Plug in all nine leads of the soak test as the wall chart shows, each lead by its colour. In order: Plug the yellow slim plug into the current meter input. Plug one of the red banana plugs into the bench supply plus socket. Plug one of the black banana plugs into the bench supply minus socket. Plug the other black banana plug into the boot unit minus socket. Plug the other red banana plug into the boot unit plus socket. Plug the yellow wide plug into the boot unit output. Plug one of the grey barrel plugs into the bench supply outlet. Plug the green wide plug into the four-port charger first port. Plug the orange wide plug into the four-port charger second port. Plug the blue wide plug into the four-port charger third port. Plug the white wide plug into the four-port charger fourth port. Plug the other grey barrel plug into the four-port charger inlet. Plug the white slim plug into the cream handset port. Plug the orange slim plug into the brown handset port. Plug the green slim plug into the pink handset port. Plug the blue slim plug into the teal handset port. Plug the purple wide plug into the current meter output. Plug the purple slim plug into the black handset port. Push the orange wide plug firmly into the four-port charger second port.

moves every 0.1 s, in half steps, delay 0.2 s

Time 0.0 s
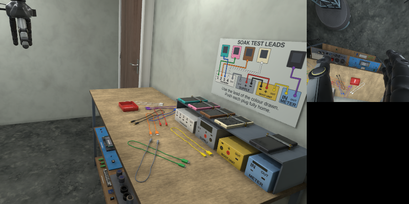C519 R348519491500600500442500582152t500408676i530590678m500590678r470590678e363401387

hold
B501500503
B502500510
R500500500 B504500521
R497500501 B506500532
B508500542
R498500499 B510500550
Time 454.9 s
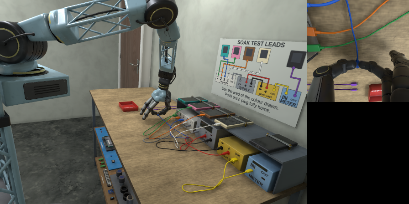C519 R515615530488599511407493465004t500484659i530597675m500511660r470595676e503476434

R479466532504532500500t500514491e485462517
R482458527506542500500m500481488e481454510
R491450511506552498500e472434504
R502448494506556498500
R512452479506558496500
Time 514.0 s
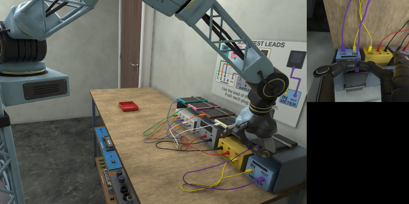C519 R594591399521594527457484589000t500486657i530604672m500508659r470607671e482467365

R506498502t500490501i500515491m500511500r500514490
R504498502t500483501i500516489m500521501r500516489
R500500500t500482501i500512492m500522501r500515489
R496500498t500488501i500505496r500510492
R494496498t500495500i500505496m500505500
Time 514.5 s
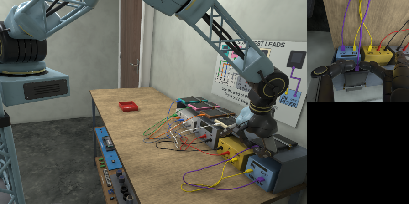C519 R595590400521594527457484589016t500478658i530614666m500518659r470615665e482467365

R490482497i500508493
R482466501
R463452515498500502500
R445450536496500502500
R433452557496500502500
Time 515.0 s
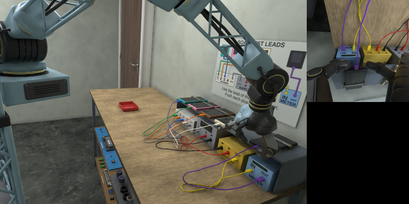C519 R592586399521594527457484589040t500467658i530622659m500531660r470624657e478460365

R427458564494500502500
R425460564494500502500e463420539
R425460564492500501500e462422545
R425460564492500503500
R426460566492502503500
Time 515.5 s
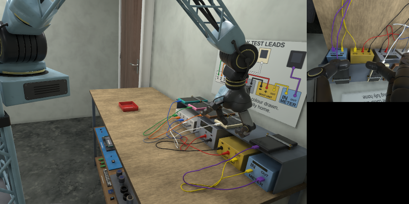C519 R574575414521595521457489590040t500467658i530623659m500531660r470625657e468438375

R427462564492502503500
R425460564492500503500
R425460564492500503500
R429460564492500501500
R433464559494500502500
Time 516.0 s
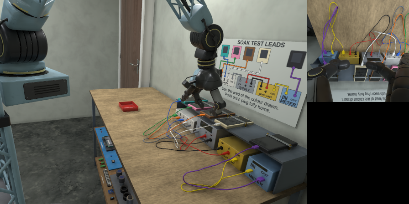C519 R556565428520597514459495591040t500467658i530623659m500531660r470625657e460423389

R440468551496500502500
R452476542
R463482533498500502500
R478488518
R491494507
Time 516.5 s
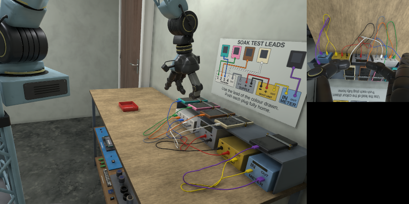C519 R539557443520598509459500591040t500467658i530623659m500531660r470625657e448410403

hold
R500500500500500502500
hold
R500500500
hold
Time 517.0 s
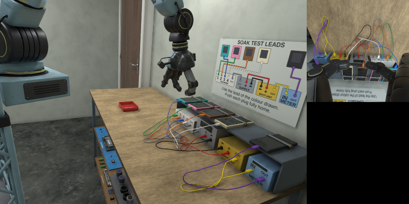C519 R536555445519598508459500591040t500467658i530623659m500531660r470625657e446408405

hold
hold
hold
R493504517500500498500t500503500m500497500
R485512537502500496500t500503499i500501498m500497499
R475518562503500492500t500502500i500502498m500499500
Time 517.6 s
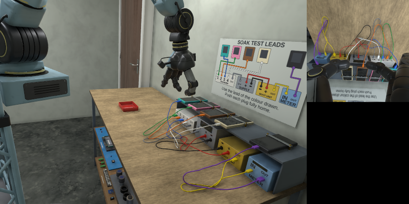C519 R536555445519598508459500591040t500467658i530623659m500531660r470625657e446408406

R468522574505500490500t500501500m500499500
R470522572505500488500t500503499i500502499m500495498r500498502
R473520562505500488500t500499500i500504497m500499500r500500499e496492544
R475518556505498488500t500503499i500501499m500496499r500499501
R480514547505498488500t500500501i500502498m500502501r500502498
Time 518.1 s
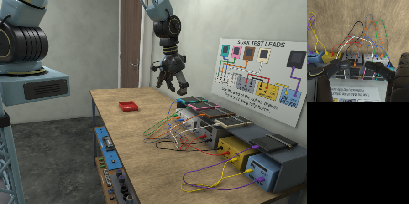C519 R530560461527596511459500591032t500470657i530622660m500526659r470624658e446406417

R485510537505498490500
R488508527502500494500i500503497m500502501r500503497
R490508521502500494500
R490508525502500494500i500504496
R488506525502500494500r500503497
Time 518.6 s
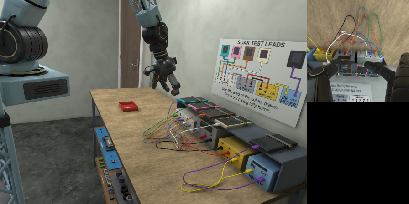C519 R525564472534593515459500591033t500471658i530622660m500527660r470623659e444405429

R488506523502500494500
R490508523502500494500
R490508525502500494500
R490508525502498494500
R490506523502500494500
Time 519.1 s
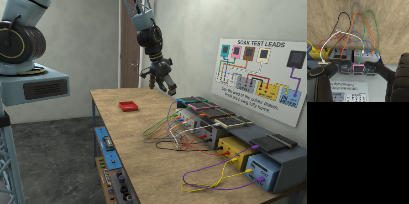C519 R523565477538591517459500591034t500470658i530622659m500527660r470622659e442404439

R490506521500500494500
R492506523500500494500
R492506523502500494500e488506549
R490508523503500492500e488506543
R490512527503500492500e492510548
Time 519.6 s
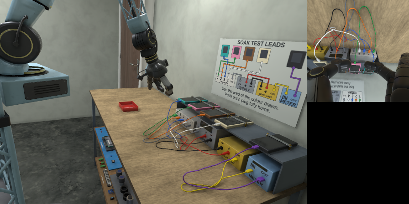C519 R521568485543588519458500591034t500470658i530622659m500527660r470622659e437405456

R491522539503500490500e499518564
R494532552505498488500e506528575
R499544556505498486500e516538580
R509560557505500486500e531556587
R524574556505500486500e545572592
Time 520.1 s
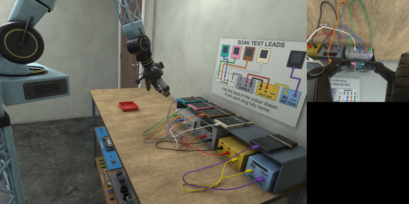C519 R519572493549584523458500591034t500470658i530622659m500527660r470622659e437409468

R534580551e551578584
R539578541502500494500e553576568
R540570531
R540564525
R538554521
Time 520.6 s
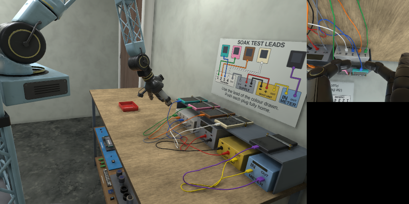C519 R526592508556579525458501591034t500470658i530622659m500527660r470622659e451430491

R533548519
R527540516500498500500
R521534514
R515524511
R511518507
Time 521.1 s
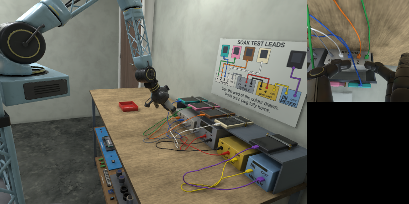C519 R535605513556579525458501591034t500470658i530622659m500527660r470622659e459442497

R506508504
R502504502
R500500500
hold
hold
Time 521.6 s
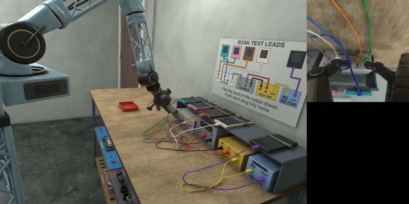C519 R537608514556579526457501590034t500470658i530622659m500527660r470622659e460444498

hold
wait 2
R504504504t500504499i500503497m500497500r500503497
R507510507t500507499m500493500
R509514509t500505500m500490501
R509514507t500503500m500495500r500503497
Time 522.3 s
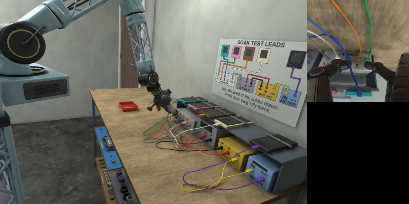C519 R537609515556579526457501590030t500472658i530622660m500526660r470622660e461445498

R507514507t500502500m500496500
R509514507t500502500
R509514507t500503500m500498500
R510512505t500501500
R508510503t500502499i500503498m500496499r500503497
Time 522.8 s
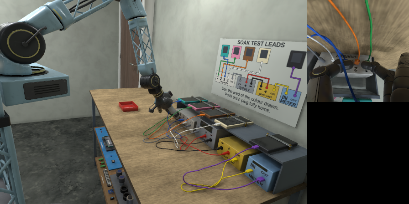C519 R540613517556579526457501590018t500477658i530621660m500518660r470621660e462449500

R506508502t500501500i500504497m500499500r500504496
R504506502t500501499m500499499r500504496
Rt500502500m500502500r500503497
hold
R500500498t500502500r500503497
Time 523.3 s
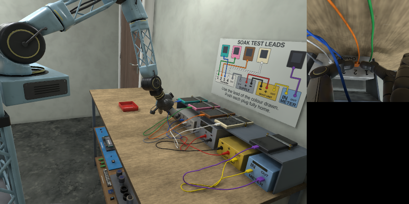C519 R541615518556579526457501590014t500479658i530624658m500516660r470619662e464451501

Rr500503497
Rr500503497
Rr500506494
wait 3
R500502500t500503500m500497500
Rt500505500m500495500
